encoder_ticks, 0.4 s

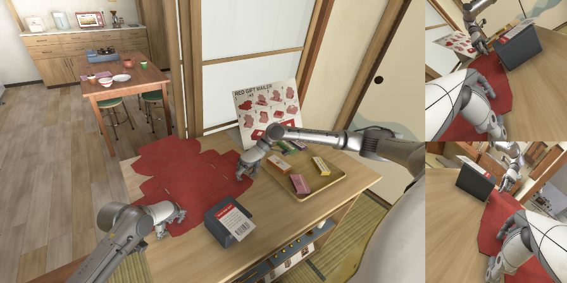R joints 32 55 -43 102 96 -58 -53, 560 -219 6, 1 13 -99, 7 99 13, 24, tips 15 23 122, 17 79 124, 6 47 80, -11 43 72. L joints 28 52 -48 116 74 -50 -28, 519 142 6, 3 -14 -99, -20 97 -14, 24, tips 15 -23 121, 17 -79 123, 6 -47 80, -11 -43 72. Torso joints 705. Base. Camera 130 242 667, 66 -44 -60, -54 -84 1
2412,2669,1558,3214,3135,1391,1444,24,15,23,122,17,79,124,6,47,80,-11,43,72,2367,2637,1503,3369,2893,1482,1728,24,15,-23,121,17,-79,123,6,-47,80,-11,-43,72,705,0,0,2048

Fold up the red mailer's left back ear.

2413,2662,1554,3220,3126,1396,1457,24,15,23,122,17,79,124,6,47,80,-10,43,71,2371,2627,1499,3368,2883,1480,1740,25,15,-23,123,16,-79,123,6,-47,80,-10,-43,71,705,0,0,2048
